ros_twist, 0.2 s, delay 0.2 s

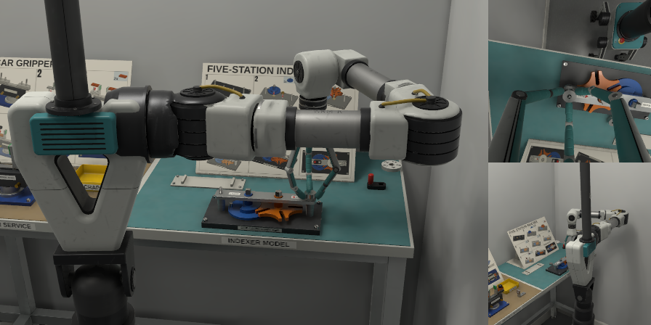R 289 -434 74, 0 0 -100, 50 86 0, 24, tips 0 -19 199, 15 10 200, -17 8 199. Base. Camera -999 -286 766, 90 0 -43, -1 -100 -2

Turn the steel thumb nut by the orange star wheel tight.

twist: {linear: {x: 0.000, y: 0.000, z: 0.000}, angular: {x: 0.02, y: 0.01, z: 2.24}}
gripper: {position: 0.029}
thumb: {thumb_x: 0.000, thumb_y: -0.005, thumb_z: 0.000}
index: {index_x: 0.000, index_y: 0.000, index_z: 0.000}
middle: {middle_x: 0.000, middle_y: 0.000, middle_z: 0.000}
cmd_vel: {linear: {x: 0.000, y: 0.000}, angular: {z: 0.00}}
